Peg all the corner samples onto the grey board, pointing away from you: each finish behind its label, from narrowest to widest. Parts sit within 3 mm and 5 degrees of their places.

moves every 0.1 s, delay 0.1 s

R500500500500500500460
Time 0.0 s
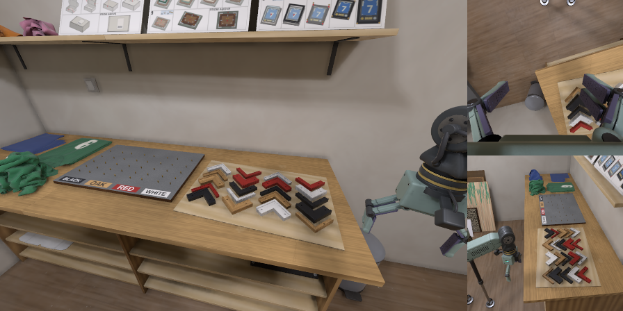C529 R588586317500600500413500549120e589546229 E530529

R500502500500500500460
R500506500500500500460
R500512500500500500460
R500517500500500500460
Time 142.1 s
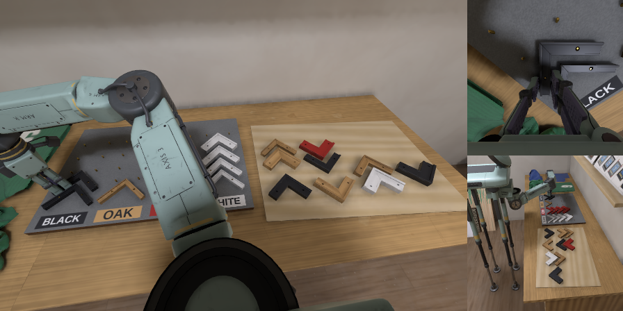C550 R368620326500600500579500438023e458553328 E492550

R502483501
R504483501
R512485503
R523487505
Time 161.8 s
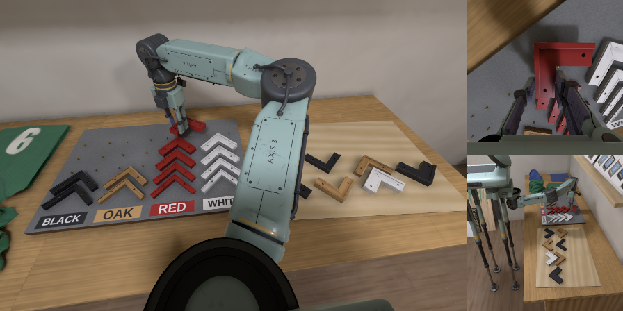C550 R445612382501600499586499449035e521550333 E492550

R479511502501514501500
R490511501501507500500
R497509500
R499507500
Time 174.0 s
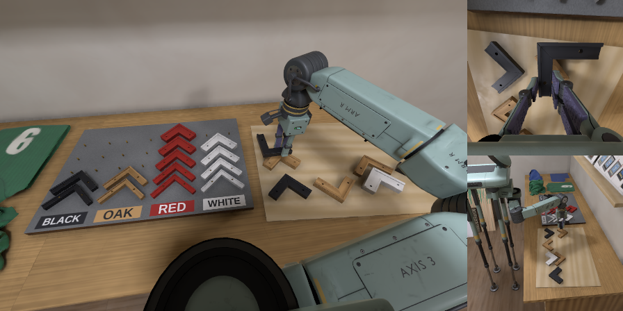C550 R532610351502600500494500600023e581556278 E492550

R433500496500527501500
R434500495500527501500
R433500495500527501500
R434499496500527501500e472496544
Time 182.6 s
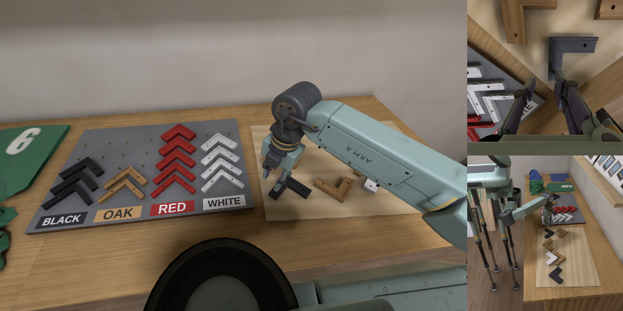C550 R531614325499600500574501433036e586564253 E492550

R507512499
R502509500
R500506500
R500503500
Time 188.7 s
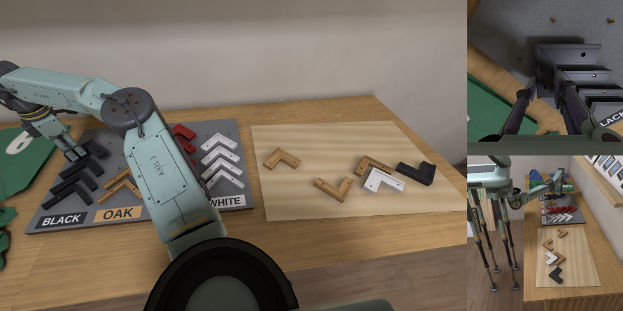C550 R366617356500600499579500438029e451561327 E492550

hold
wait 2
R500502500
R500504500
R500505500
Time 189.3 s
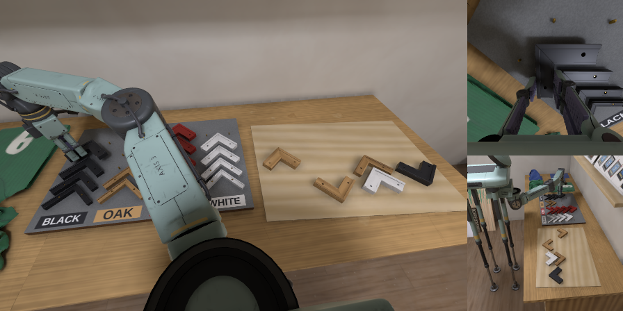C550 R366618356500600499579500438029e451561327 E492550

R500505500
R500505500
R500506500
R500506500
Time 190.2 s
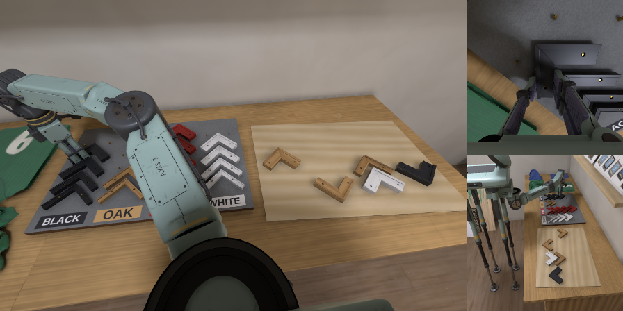C550 R366622356500600499578500438029e451563327 E492550

hold
R500500500
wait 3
R500500500500500500510
R500500500500500500504
hold
hold
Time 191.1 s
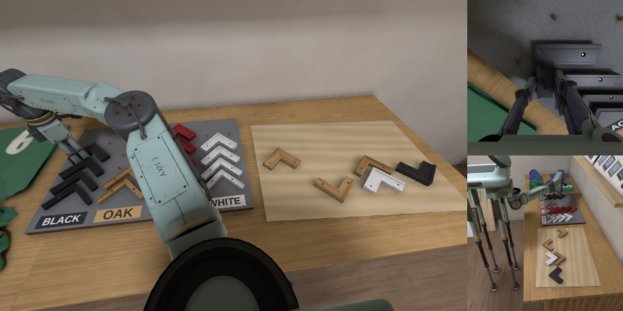C550 R366622356500600499578500438033e451563327 E492550

hold
R500497500
R500493500
R500487500
R501484500500500500508
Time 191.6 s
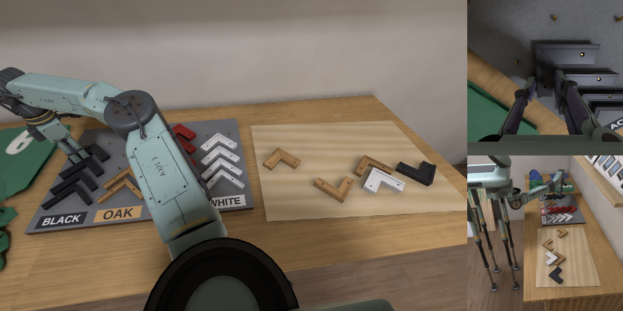C550 R366620356500600500579500438033e451562327 E492550

R504481499
R511482499
R523486498
R536492496
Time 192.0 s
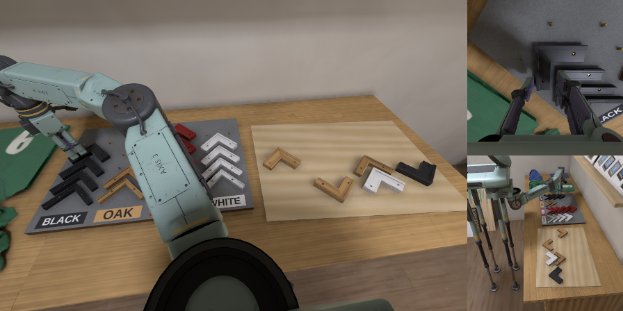C550 R369613356500600500578500438041e457557329 E492550

R551496495
R561499494
R567500493499501500500
R569500492
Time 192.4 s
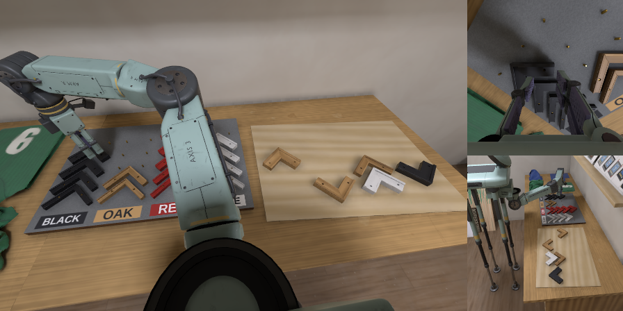C550 R390611353499600500578501438042e483552336 E492550

R571500493
R570500493
R570500493499501499500
R569500493e565499487
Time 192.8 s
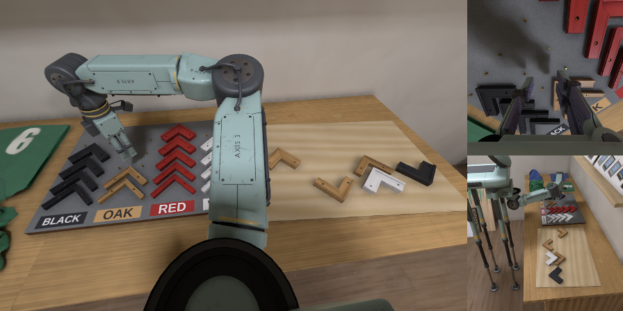C550 R419611350499600500578501437042e513549335 E492550

R569500493e564501482
R570501493e565502476
R570500492499501499500e563501470
R569500493e560504466
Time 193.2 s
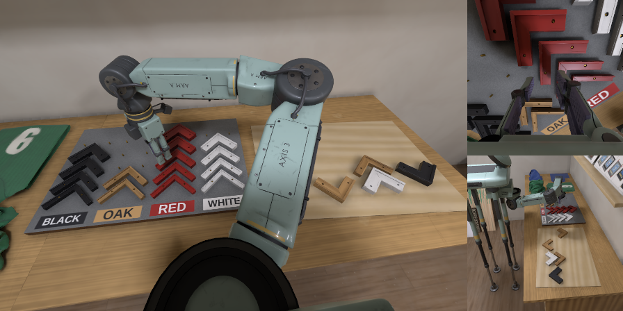C550 R448611347499600500577501437042e540549325 E492550

R569500493
R570501493
R569500493
R569500493500501500500
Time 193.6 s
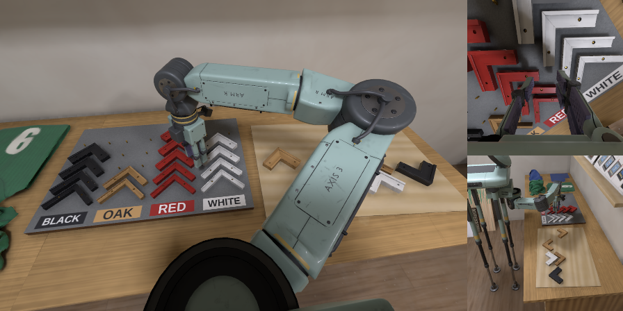C550 R476611344499600500577500436042e563551307 E492550

R570501493e543513445
R571500493e537515444
R569500493e530514446
R569500493499501499500e524513446
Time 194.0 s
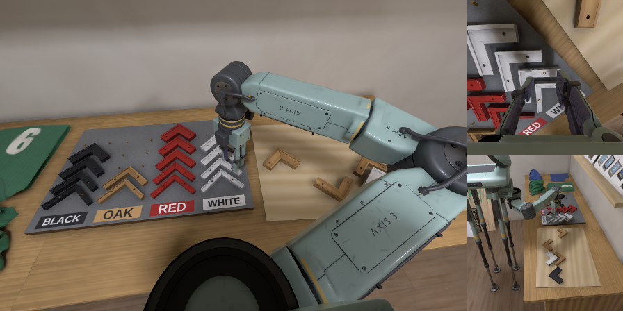C550 R505611341499600500576501435042e579558283 E492550

R569500493
R570500493500501499500
R570500493
R570500493
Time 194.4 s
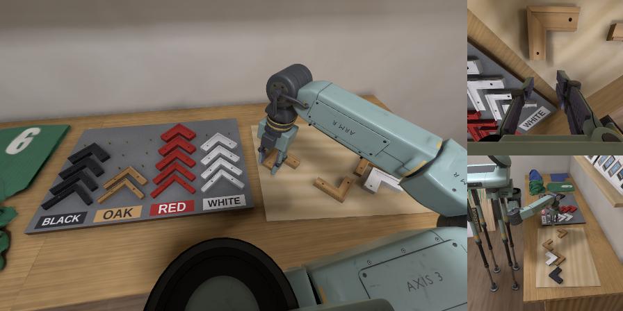C550 R534611338499600500575501434042e586562262 E492550

R570501494
R570501494500501499500e501500468
R571501493e498490471
R569499493
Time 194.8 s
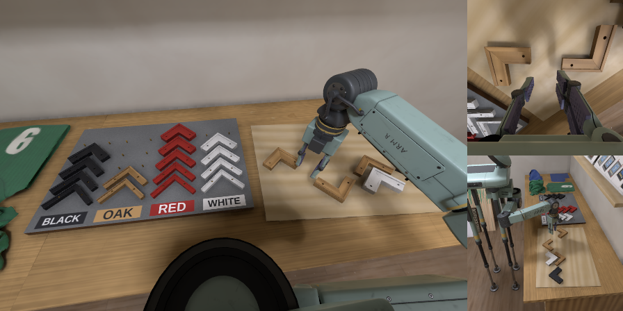C550 R562611335499600500575501434042e586563247 E492550

R570499493
R567501494500501499500
R565504494
R558507495
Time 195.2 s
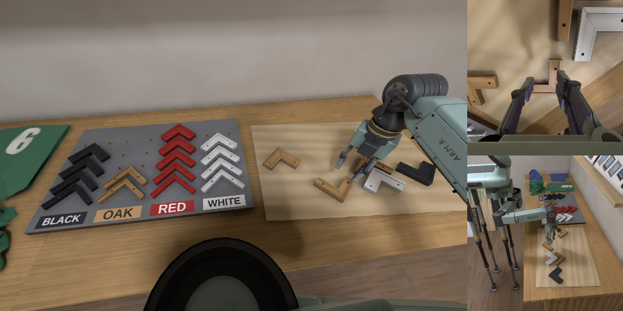C550 R591611332499600500574501433042e586564243 E492550

R547510496
R532512498
R518513499
R508512500
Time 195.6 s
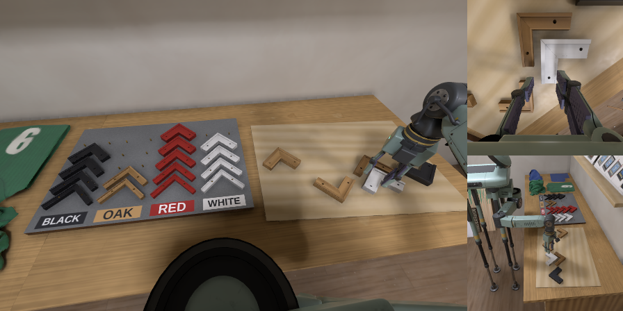C550 R609615330499600500574501433042e586566243 E492550

R503510501
R500507501
R499504501
hold
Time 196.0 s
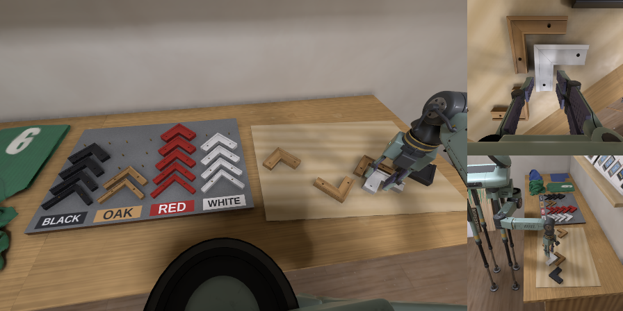C550 R610619330500600500574500433042e587568243 E492550

hold
R499503500
R498505500500501500500
R498508500
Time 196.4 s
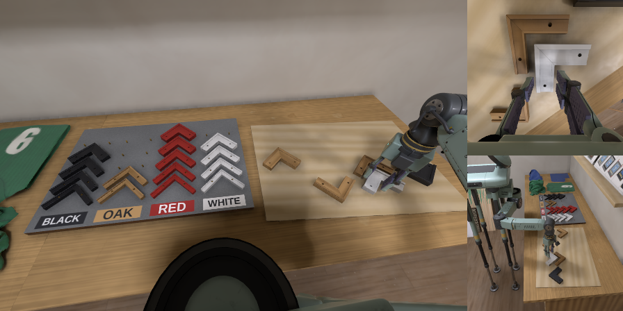C550 R609620330500600500574500433042e587568243 E492550

R499511500
R500512500
R500509500
R500505500
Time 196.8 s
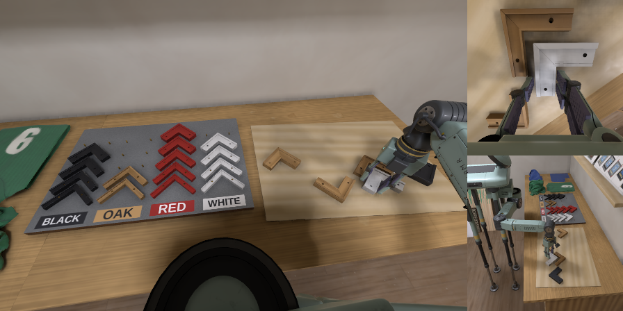C550 R609625330500600500574500432042e587570243 E492550

R500502500500500500486
hold
hold
hold
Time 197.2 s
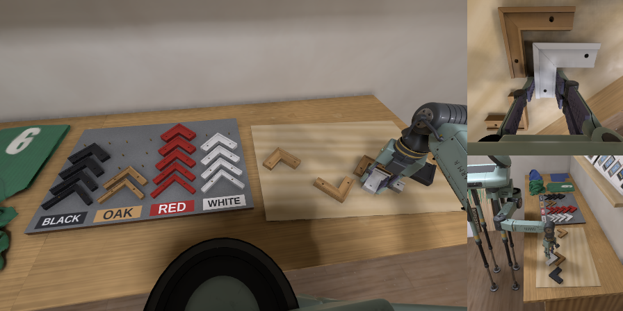C550 R609625330500600500574500432036e587570243 E492550

hold
hold
hold
R500495500
R500490500
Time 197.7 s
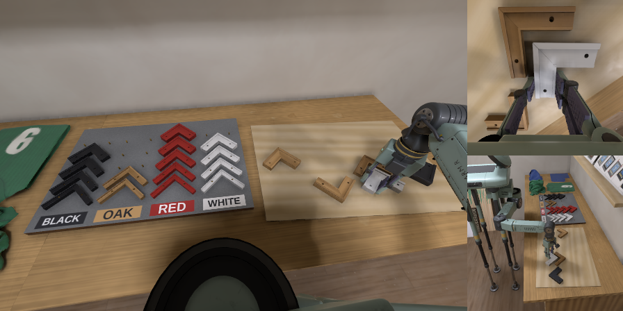C550 R609625330500600500574500432035e587570243 E492550

R500483500
R500478500
R497475501
R493475503
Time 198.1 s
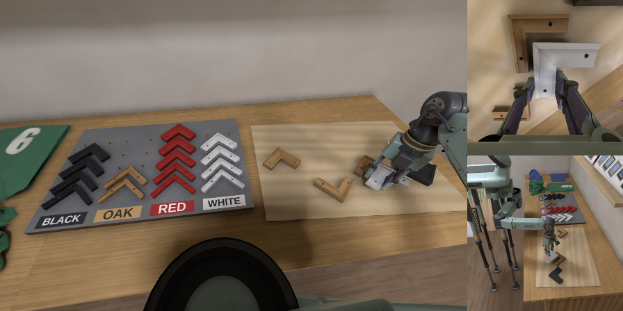C550 R609616330500600500574500432035e586566243 E492550

R483480508
R471486512500499500500
R457493518
R447498522500499500500e501499517
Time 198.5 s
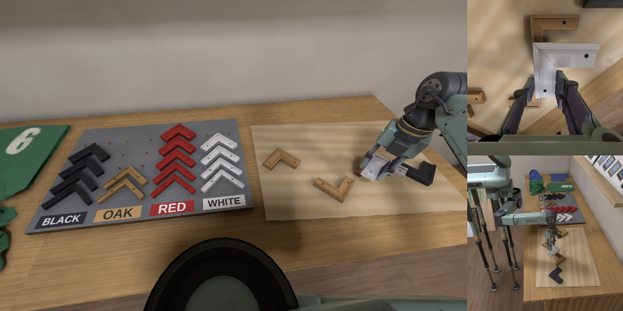C550 R598610335500600500574500433035e586562246 E492550

R440500526
R436500528500499501500
R435500528500499501500
R435500527
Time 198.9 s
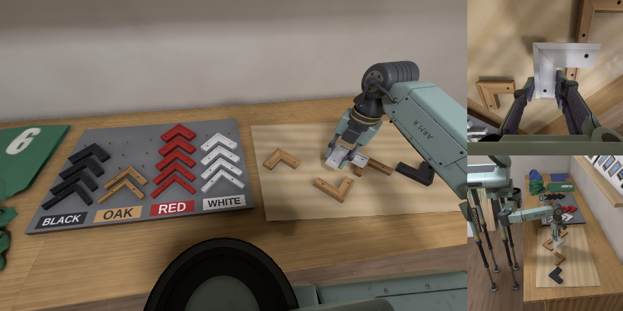C550 R572610346500600500575500434035e586561258 E492550

R437500526500499500500
R436500527
R436500527500499501500
R437500527500499501500
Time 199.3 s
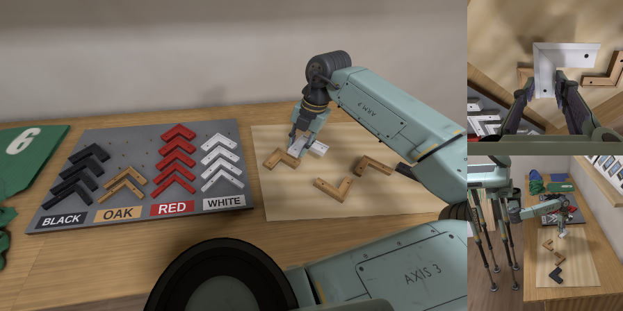C550 R545610357500600499576499435035e582558275 E492550

R436500527
R436500527501499500500e477497549
R435499527501498500500e473499551
R437499527
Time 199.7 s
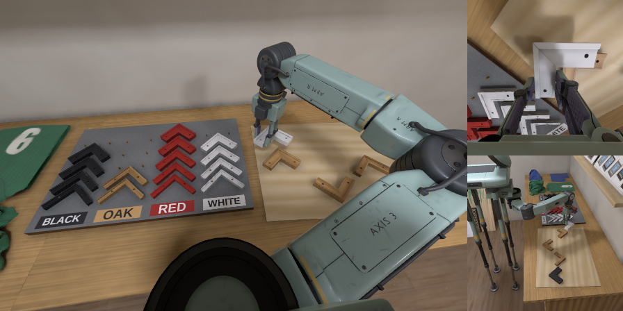C550 R518610369500600499577499436035e572556297 E492550

R437500527
R436501527
R438502526501499500500
R443504524
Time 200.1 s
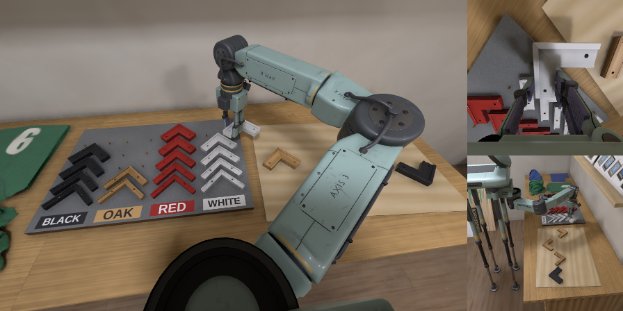C550 R492610380500600499578499437035e555555316 E492550

R454507520501499501500
R466511515
R481512509
R491511504
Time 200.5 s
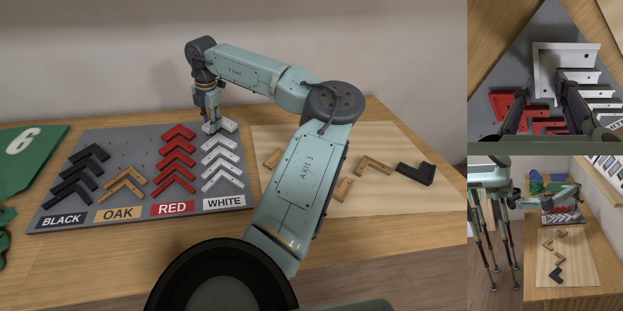C550 R476614386500600500578500438035e544557325 E492550

R497509502
R499507501
R500504500
hold
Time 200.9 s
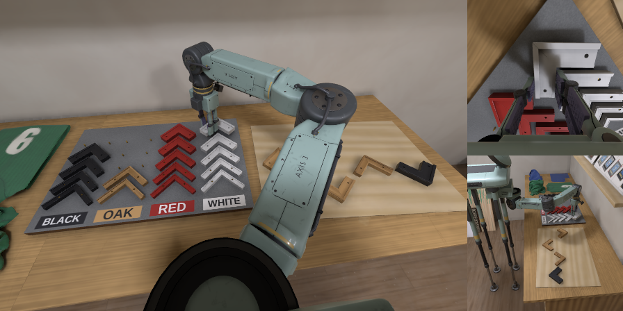C550 R476617387499600500578500438035e543558326 E492550

hold
hold
R500501500
R500503500500499500500
R500505500
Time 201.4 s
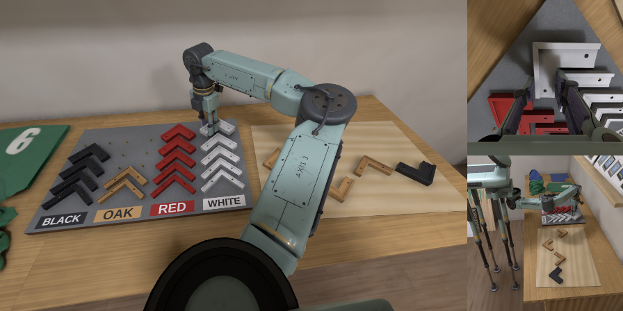C550 R476618387499600500578501438035e543559326 E492550

R500506500
R501505500
R501505500
R500505500
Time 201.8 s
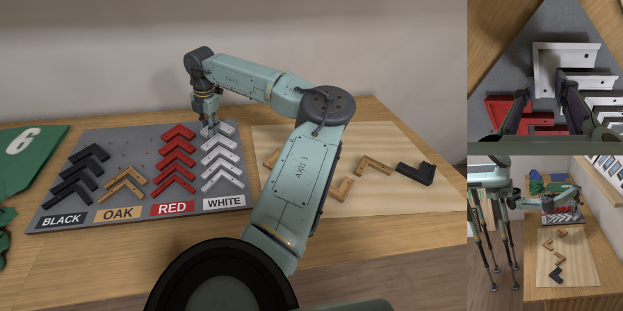C550 R476620386499600500579500438035e544560326 E492550

R500505500
R500504500
R500503500
R500502500
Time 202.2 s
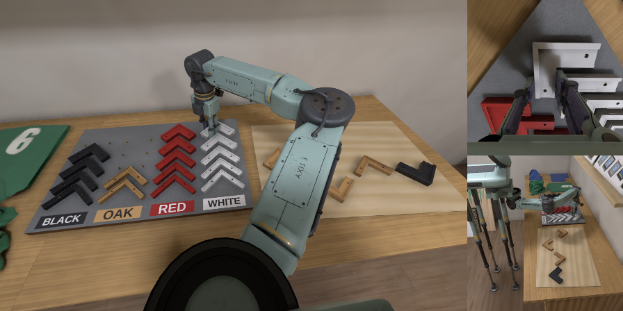C550 R476622387500600500579500438035e544560326 E492550

hold
hold
R500500500
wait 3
R500500500500500500510
R500500500500500500504
hold
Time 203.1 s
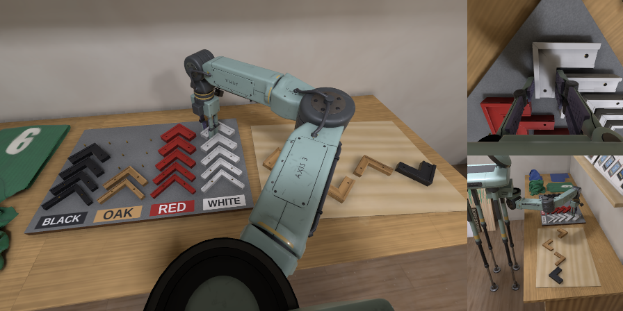C550 R476622386500600500579500438040e544560326 E492550

hold
R500499500
R500497500
R500493501
R500487501
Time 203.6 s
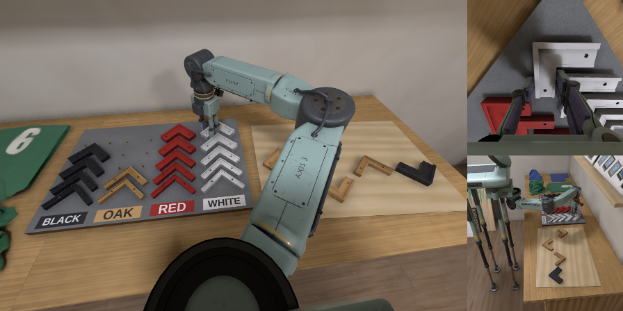C550 R476621386499600500579500438040e544560326 E492550

R501483500500500500490
R503482498
R509483496
R520486494
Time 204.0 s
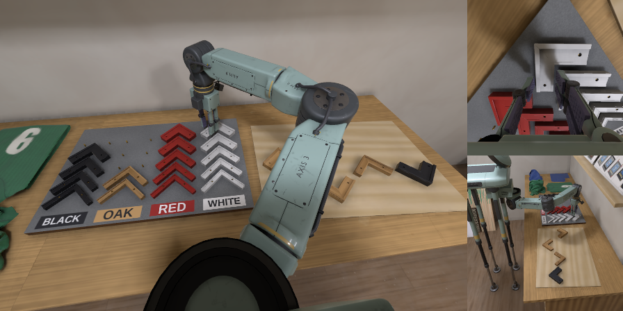C550 R477614386499600500579500438033e544556325 E492550

R533491490
R546496486
R556499483500501500500
R561501481
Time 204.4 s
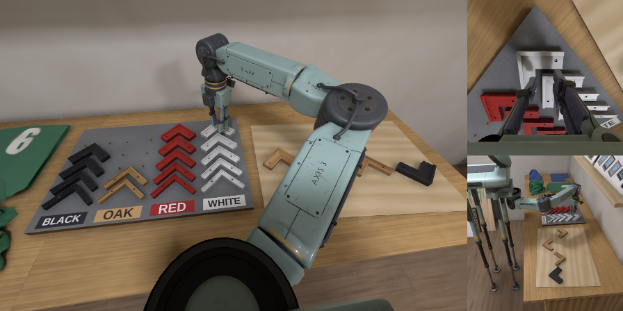C550 R492611382499600500579501438030e557555314 E492550

R563501480499501499500
R564500480499501499500
R563500481499501500500e530506460
R564500480499501500500
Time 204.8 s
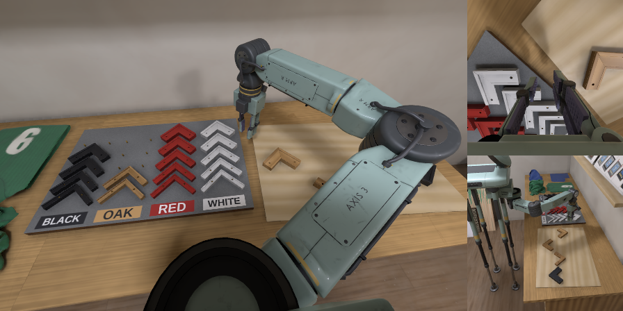C550 R518611373500600500578500437030e572556297 E492550

R563500481
R562500481500501499500
R564500480
R563500480500501500500
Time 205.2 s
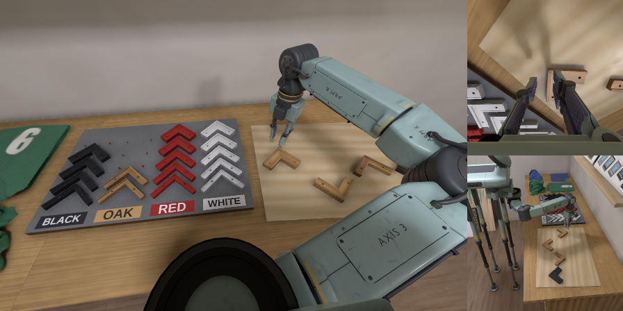C550 R544611365500600500577500436030e580558280 E492550

R565500480500502500500
R562500481
R563500481
R564500480499501499500
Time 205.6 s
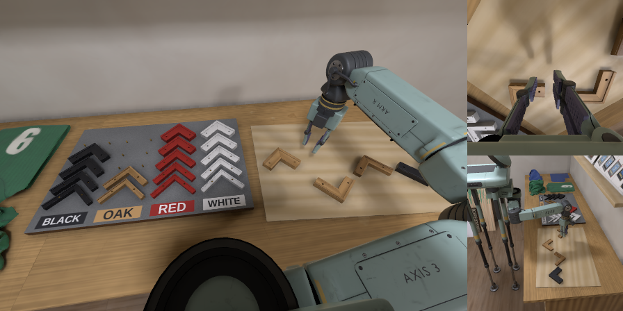C550 R571611357499600500576501435030e584559266 E492550

R563501481
R560503482500501499500
R554507483
R543510486500501500500
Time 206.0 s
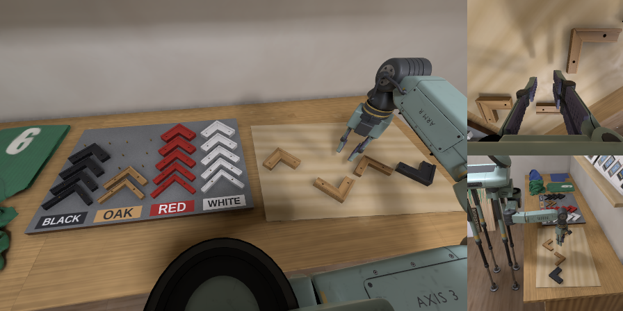C550 R597612349500600500575500434030e586561259 E492550

R531513491
R517513496
R508512498
R502510499
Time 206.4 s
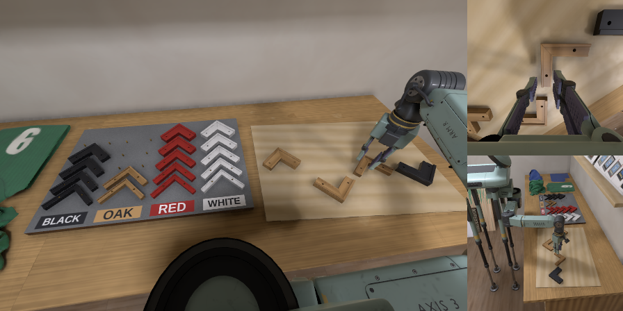C550 R608617346499600500574501433030e586564258 E492550

R500507500
hold
R500501501
hold
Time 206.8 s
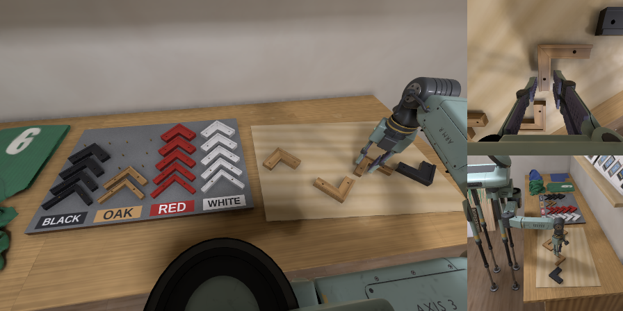C550 R608619345499600500574500433030e586565258 E492550

hold
hold
R498502499
R497505499500501499500e501506498
R498509499
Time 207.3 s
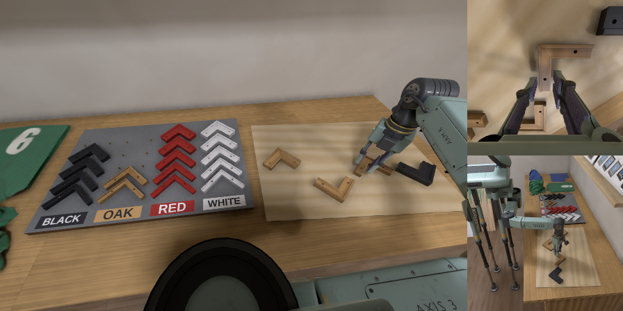C550 R608620345500600500574500433030e587566258 E492550

R499511500
R500511500
R500509500
R500506500
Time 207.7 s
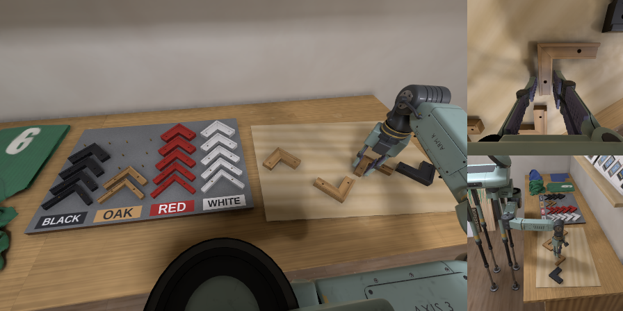C550 R607624345500600500574499433030e587568257 E492550

R500503500500500500486
hold
hold
hold
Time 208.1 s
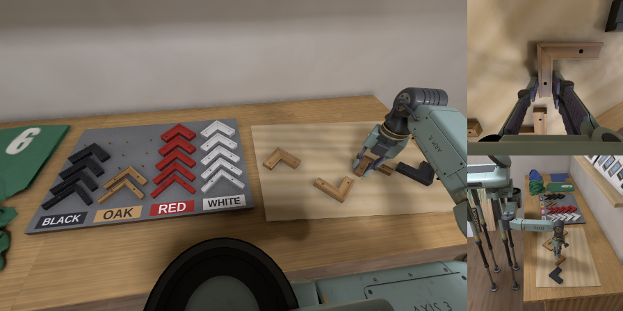C550 R607625345500600500574499433024e587569257 E492550

hold
hold
R500499500
R500495500
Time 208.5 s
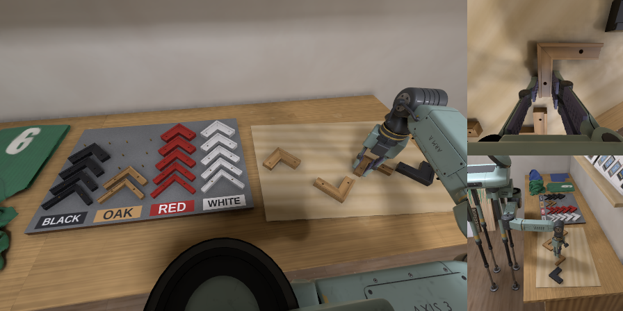C550 R607625345500600500574499433023e587569257 E492550

R500490500500500500490
R500483500
R500477500
R497474500
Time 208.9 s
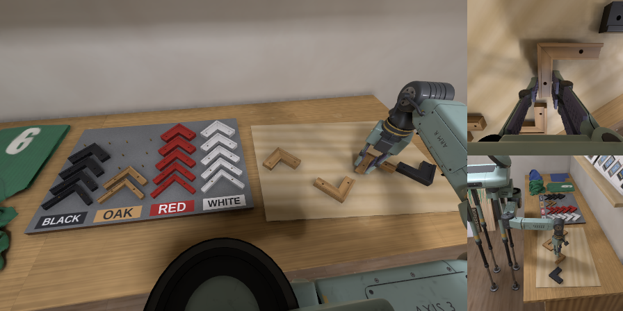C550 R607619345500600500574499432023e586565258 E492550

R492475500
R481480500
R469487500
R453493500500499501500
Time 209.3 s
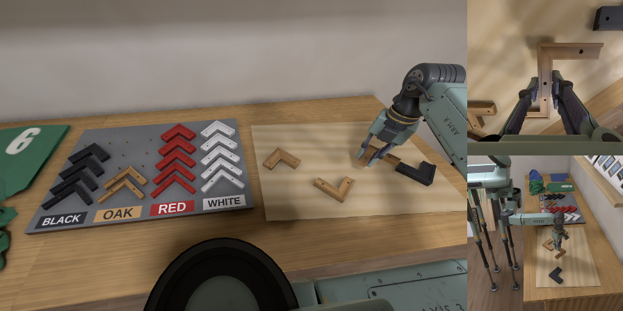C550 R600611345501600500574499433023e586561257 E492550

R441497500
R435500500
R430500500
R430500500500499501500
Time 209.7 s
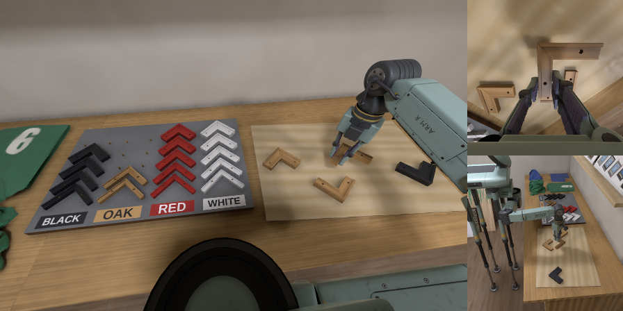C550 R574610345501600500574500433023e585558256 E492550

R429500499
R431500500e497496520
R430500500500499501500
R430500500
